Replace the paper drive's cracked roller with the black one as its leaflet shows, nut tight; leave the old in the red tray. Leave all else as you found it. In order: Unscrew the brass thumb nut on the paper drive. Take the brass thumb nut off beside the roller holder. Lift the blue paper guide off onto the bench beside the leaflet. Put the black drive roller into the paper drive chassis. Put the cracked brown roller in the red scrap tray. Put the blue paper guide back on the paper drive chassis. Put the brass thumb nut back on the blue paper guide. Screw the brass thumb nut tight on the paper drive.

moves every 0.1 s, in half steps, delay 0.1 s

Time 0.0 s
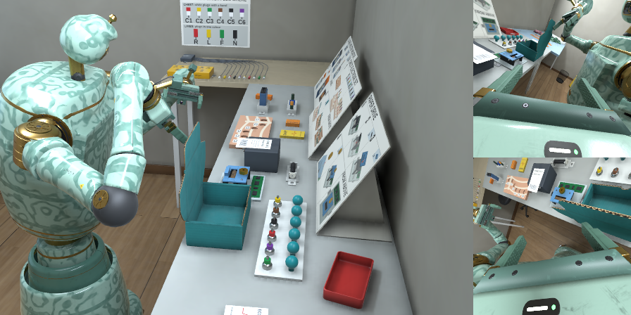C525 R465617544538574556547537420110e442627462 L457635643506507400403479493110e401679683

hold
R498494499 L498494499e493492506
R496484500e486474491 L498484499e483474517
R496470500e478454485 L496470500501500498500e477454523
R496458500501500498500e471442485 L496458500e476440525
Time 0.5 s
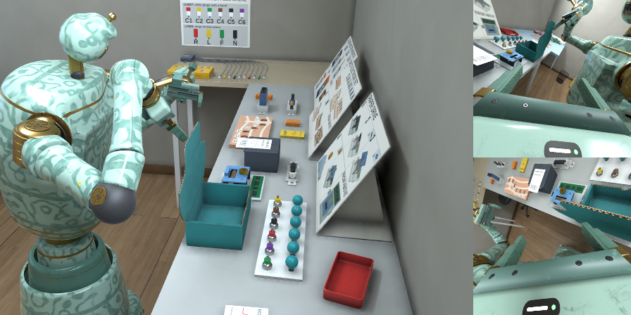C525 R464615544538574556546537420110e441624462 L458633642506507400403479493110e400676685

R496448500e474436490 L496448500e482434525
R498446499e477436494 L497446501e488438521
R500450500e480442497 L499450502e490442516
R498456499e480450497 L500456500e489446513
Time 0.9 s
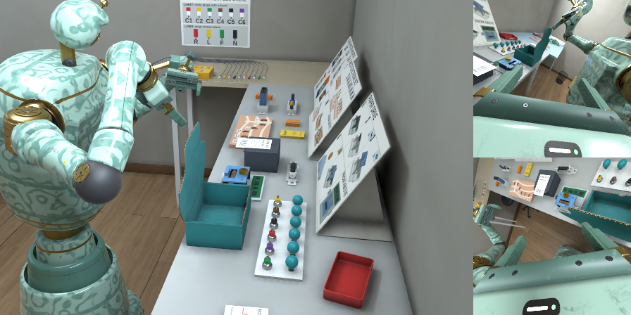C525 R464604545538573556547537420110e436612459 L457622643506508400402479493110e396664690

R498456499e482450498 L498458499e490446511
R498456499e482450498 L500456500e490448511
R500460500e484452498 L500460500e490448509
R500460500e484454498 L500460500e490448509
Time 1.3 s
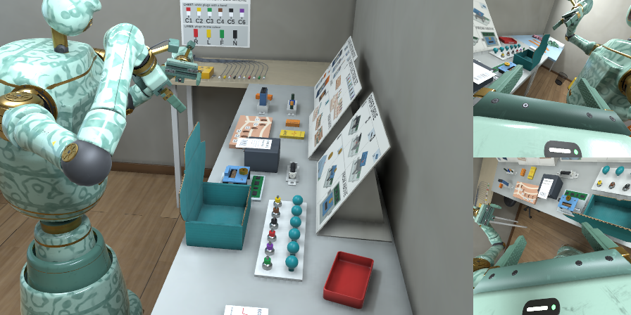C525 R464594545538573556547537420110e431599459 L457613643506508400402479493110e394649693

R500460500e484454498 L500458500e491448507
R500456500e483450500 L500456500e492444510
R500456500e485448499 L500456500e491444512
R500458500e485452499 L500458500e492446510
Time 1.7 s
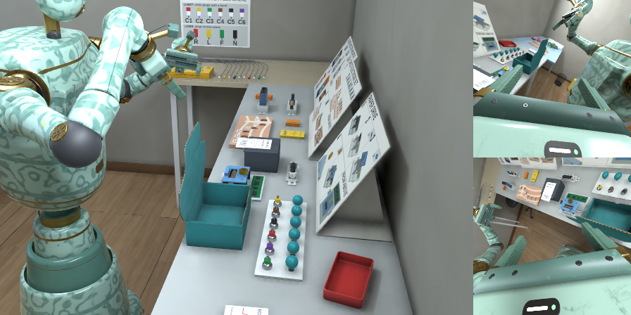C525 R464585545538573556547537420110e428588458 L457604643506508400402479493110e392638695

R501460498e485452499 L500458500e492446510
R503466499e485456499 L500464500e490446509
R502474501500500500500e486462497 L501474498e488450509
R500488500e490476498 Le491468507
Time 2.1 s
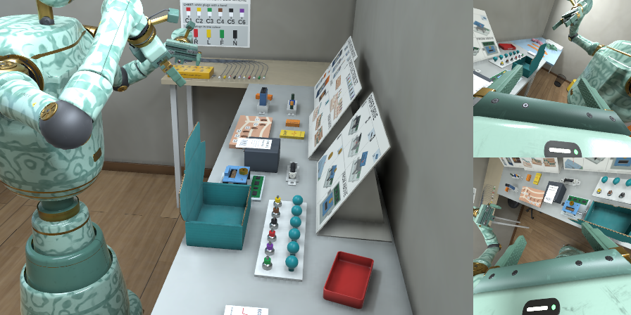C525 R464579544538573556547537420110e425581458 L457597643506508400402479493110e391630697

L502496501
L502500501
hold
hold
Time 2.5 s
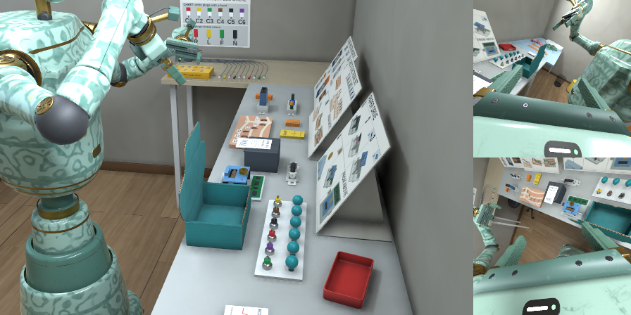C525 R465578544538573556547537420110e424579458 L458597642506508400402479493110e390626698

R500498496496498499460 L498496489501504492460
R500498487492498497460 L497494473504508482460
R503500480489496496465 L498492452508512471465
R503502474485494494500 L497492437511516459500
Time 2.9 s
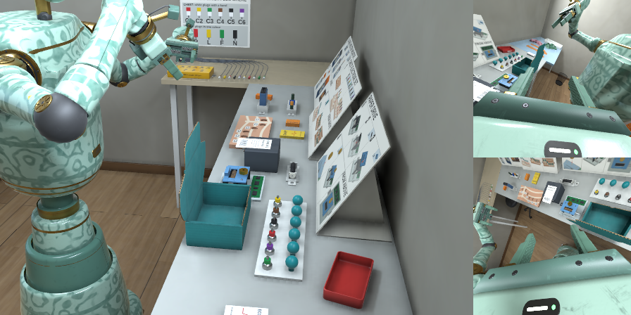C525 R465578542538575553549533419070e423577457 L457596637502510401400491497062e393625698

R504506467483492494500 L499492423514524445500
R504510461481492493500 L498496412515528435500
R504514459481492493500 L498500408517532430500
R504516459481494493500 L498504406517534425500e586482476
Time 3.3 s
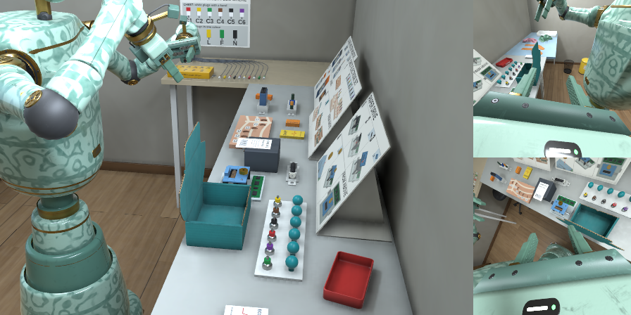C525 R466580536539579547554521419060e421575455 L457595622491520403405526514060e403623697

R504520461483494494500 L498506406518536421500e591480467
R504522461484494496500 L500510408519538420500e591476461
R504528461486494497500 L500516408522540417500e592470457
R506530462488494498500 L501520409523542415500e590464452
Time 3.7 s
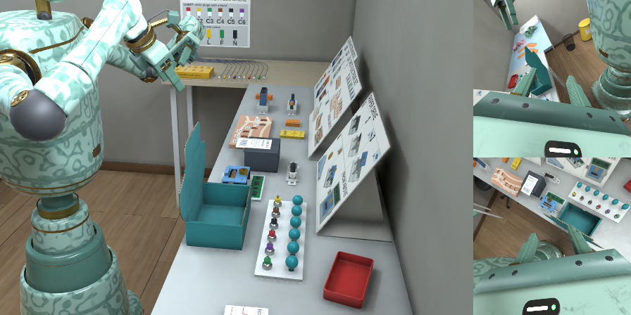C525 R467584528540583539558510419060e416574451 L457597603482541411440567543060e421619691

R504534461490496498500 L503524410523546413500e588460445
R504536461492496497500 L505526410525548413500e584452439
R504540461492496497500 L505530410528548412500e580446433
R503544463492496497500 L507532411530548413500e575440429
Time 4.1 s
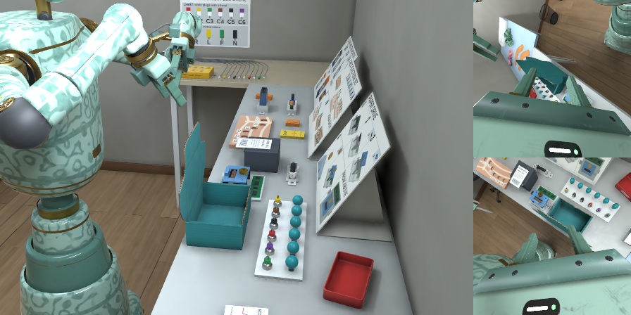C525 R468592519540585535561503421060e410577448 L458603585487566426505575566060e439611680

R504542467 L508532420529546421500e564442430
R503536474498498499500 L508526433527540433500e549446435
R501528479498498499500 L507520451523530449500e535456447
R499520487 L504514467517520466500e523468461
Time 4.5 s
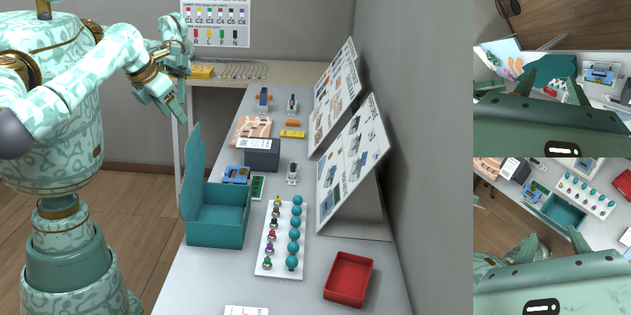C525 R469600513540585533563501422060e404580444 L460610569506581442560544567060e452599666

R500510494 L502508484509510482500
R501502498
hold
hold
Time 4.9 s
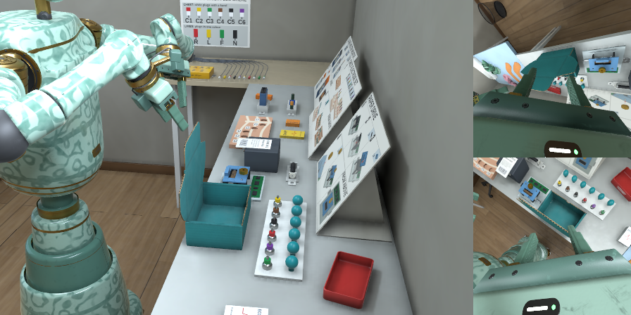C525 R469602512540586533563500423060e402581443 L460611566511584447568532565060e455595661

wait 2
B501500500
B503500501
B507500503
B511500505
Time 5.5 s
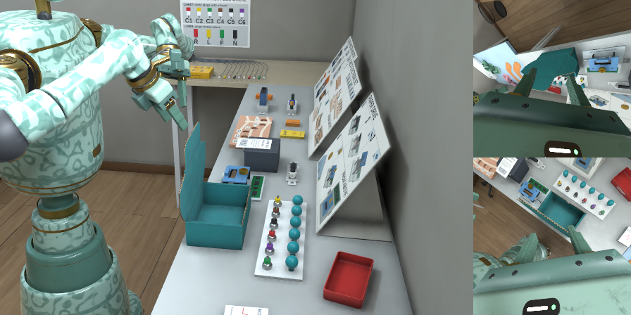C525 R470602512540585533563500423060e404581443 L461611566512584446568532566060e457595661

B514501506
B517501507
B520501508
B523501509
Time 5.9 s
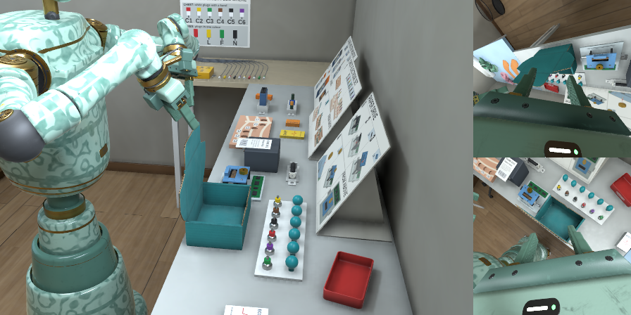C525 R476602513540586533565500424060e410581444 L466611567512584447567533567060e460595662

B525501510
B527501511
B528501511
B529501511
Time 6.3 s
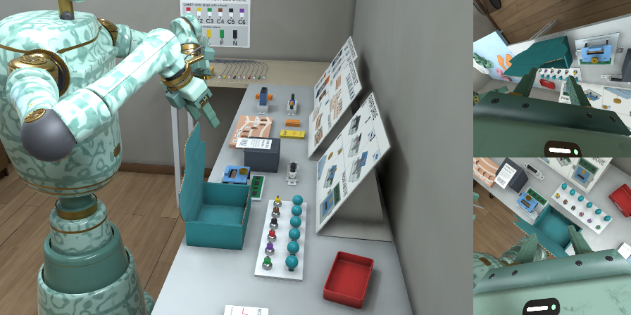C525 R488602516539586535567500426060e424581445 L477611570514584447565533569060e468595664

B529501512
B528501512
B527501511
B526501510
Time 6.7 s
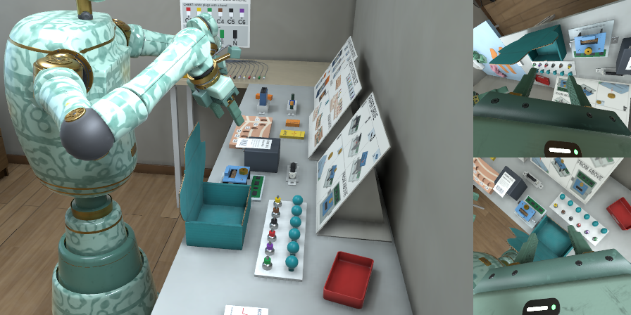C525 R502602519537586536569500428060e440581446 L489611573516584448563533571060e477595667

B525501509
B522500509
B519500508
L496498499 B516501507
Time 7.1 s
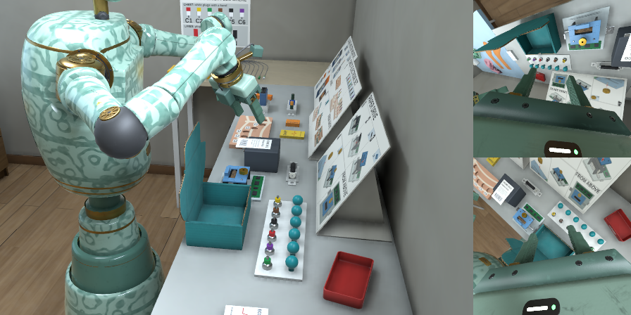C525 R514602523536586537571500430060e454581448 L500611576517584448561533572060e484595669

B513501505
B510500504
B506500502
hold
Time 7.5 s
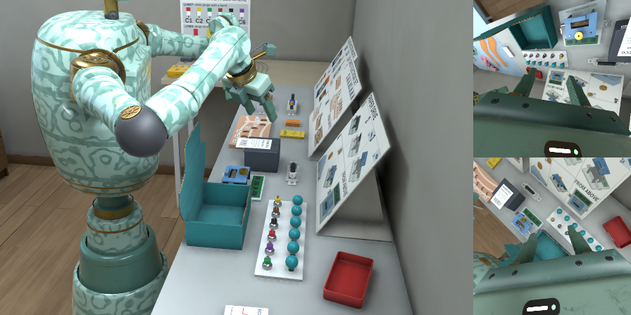C525 R521602525536586537572500431060e463581449 L506611578518584448560533573060e489595671

hold
L500526500505488508478
L505558498512476519500
L508586496520466527500
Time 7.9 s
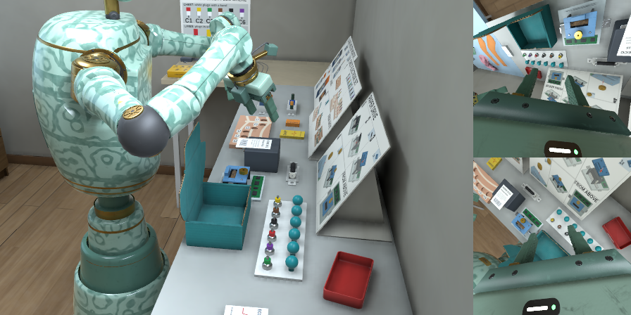C525 R521602525536586537572500431060e463581449 L506613578518585450557533576039e489595671

L508600496523458530500e510526461
L507606498526454529500e508532454
L505606498526454527500
L508604496528452523500e510512450
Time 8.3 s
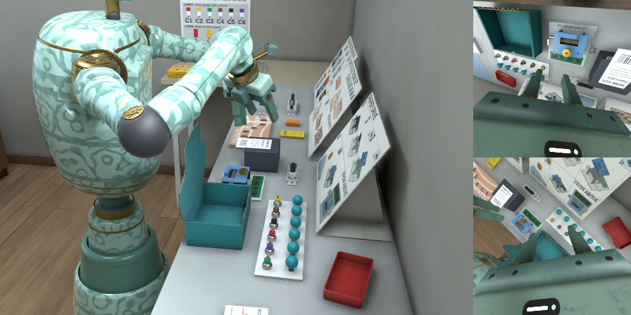C525 R521602525536586537572500431060e463581449 L507633577511594468526528592038e491601663

L508604496529452519500e510510448
L507596498529454515500e511506447
L504588500525458513500e508510450
L503564499516470508500e505504463
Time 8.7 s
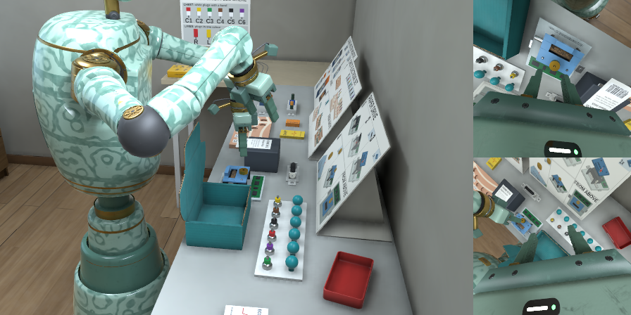C525 R521602525536586537572500431060e463581449 L509655577503600491490509599038e493603652

L501544498509486503500e502502477
L500530500504494500500e500504489
L500526500
L500516500
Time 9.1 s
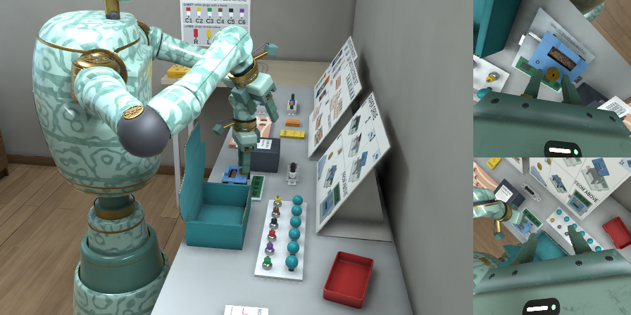C525 R521602525536586537572500431060e463581449 L510666577500600500475500597038e494604646

L500508500
hold
hold
hold
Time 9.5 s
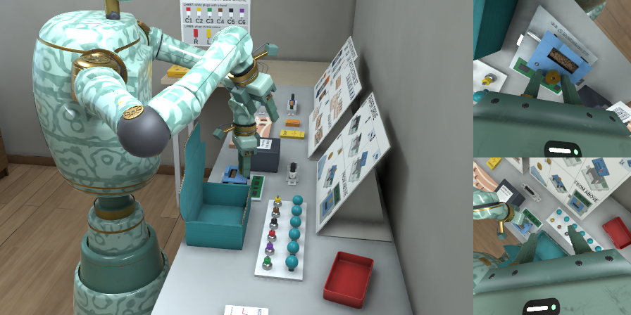C525 R521602525536586538572500431060e463581449 L510668577500600500475500597038e493606646

hold
L497498501500498500462
L495500502500492500500
L496500500498464499500e499500504
L496500500498434499500
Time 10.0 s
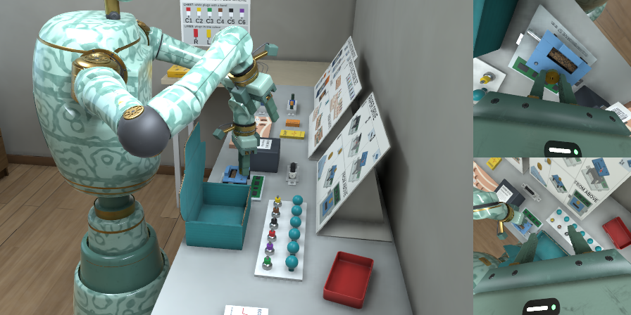C525 R521602525536586538572500431060e463581449 L510668577500600500470500596025e493606646

L496500500499410502500e499504502
L496500500499396502500e501500503
L496500500499390502500e499500502
L496500500499392502500e497502501
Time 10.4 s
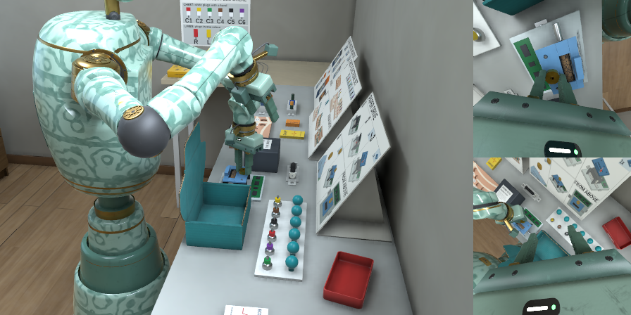C525 R521602525536586537572500431060e463581449 L509668577500600501418500557025e493606646

L496500499497392501500e497504501
L496500499497392501500e499506502
L496500499499390502500e499504502
L496500499499390502500e500500500
